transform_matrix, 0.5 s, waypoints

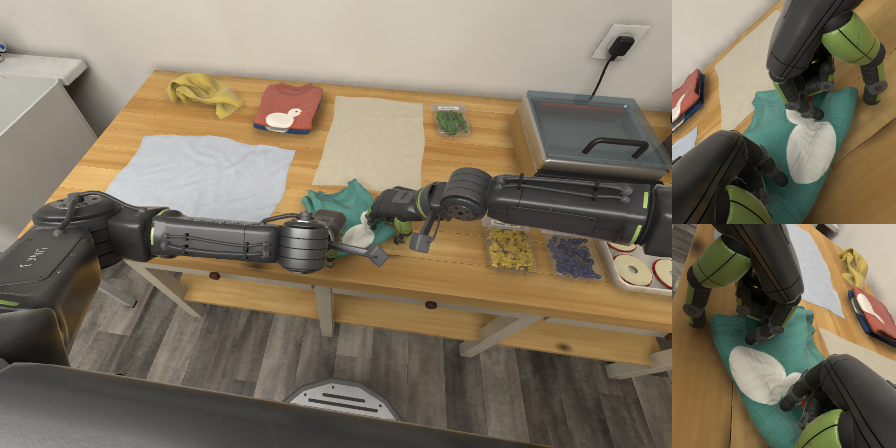R 468 -43 862, 2 1 -100, 48 88 2, 28, tips 15 17 124, 15 76 125, 7 43 74, -10 40 66, -21 39 60. L 413 58 861, 1 -2 -100, -100 7 -1, 28, tips 15 -17 124, 15 -76 125, 6 -44 75, -10 -40 66, -21 -39 60. Base. Head 8 56. Camera 103 10 1428, 55 8 -83, 14 -99 0
right matrix: -0.877 0.480 0.015 0.468 0.481 0.877 0.010 -0.043 -0.008 0.017 -1.000 0.862; gripper: 0.028; thumb: 0.015 0.017 0.124; index: 0.015 0.076 0.125; middle: 0.007 0.043 0.074; ring: -0.010 0.040 0.066; little: -0.021 0.039 0.060
left matrix: -0.069 -0.998 0.013 0.413 -0.997 0.069 -0.018 0.058 0.017 -0.014 -1.000 0.861; gripper: 0.028; thumb: 0.015 -0.017 0.124; index: 0.015 -0.076 0.125; middle: 0.006 -0.044 0.075; ring: -0.010 -0.040 0.066; little: -0.021 -0.039 0.060
base: 0.000 0.000 0.000
head: 0.141 0.977

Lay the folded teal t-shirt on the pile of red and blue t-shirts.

right matrix: -0.876 0.479 0.049 0.467 0.482 0.873 0.078 -0.045 -0.006 0.092 -0.996 0.856; gripper: 0.022; thumb: 0.015 0.022 0.124; index: 0.015 0.073 0.125; ring: -0.010 0.040 0.065; little: -0.021 0.039 0.059
left matrix: -0.070 -0.994 0.082 0.413 -0.997 0.069 -0.017 0.060 0.011 -0.083 -0.997 0.857; gripper: 0.021; thumb: 0.015 -0.022 0.124; index: 0.015 -0.071 0.125; ring: -0.010 -0.040 0.065; little: -0.021 -0.039 0.059
head: 0.139 0.976
